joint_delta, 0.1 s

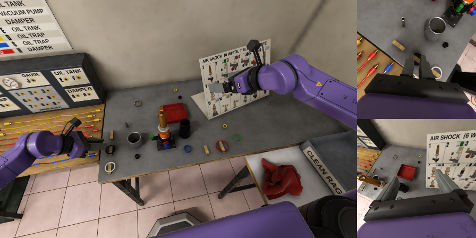R joints 86 89 105 131 65 57 7, 517 -266 288, 71 34 -62, 43 -90 0, 94. L joints 44 75 119 112 84 53 -52, 494 229 70, 30 -58 -76, -89 -46 0, 18. Torso joints 763. Base. Camera 123 -16 651, 59 -13 -80, -22 -98 0

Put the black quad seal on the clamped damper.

L504508491486491508493500 B500500500
